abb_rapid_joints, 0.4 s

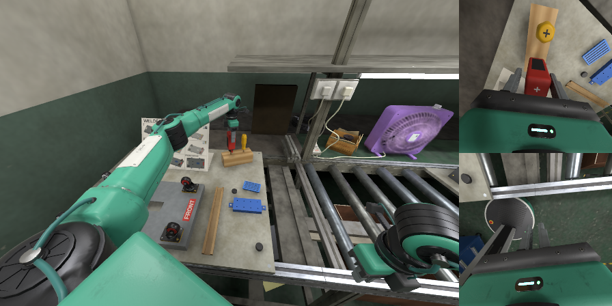R joints 95 48 -96 136 -89 87 56, 383 -180 185, 0 0 -100, 51 -86 0, 13. L joints 86 33 -79 41 81 -93 -36, 778 415 191, 0 1 -100, -69 -73 -1, 58. Torso joints 612. Base. Camera 117 31 642, 69 41 -59, 51 -86 -1
T_ROB_R: MoveAbsJ [95.0,48.5,-96.1,135.6,-88.9,86.5,56.4], vmax, fine, tool0;
T_ROB_R: g_MoveTo 12.9;
T_ROB_L: MoveAbsJ [85.9,33.2,-79.3,41.1,81.5,-93.2,-36.0], vmax, fine, tool0;
T_ROB_L: g_MoveTo 58.3;
Set_torso [612.3];
Set_base [0.0,0.0,0.0];

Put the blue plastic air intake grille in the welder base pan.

T_ROB_R: MoveAbsJ [94.7,48.4,-96.4,135.6,-89.5,86.3,56.5], vmax, fine, tool0;
T_ROB_L: MoveAbsJ [89.7,35.5,-77.7,50.4,82.4,-99.7,-20.7], vmax, fine, tool0;
Set_torso [615.9];
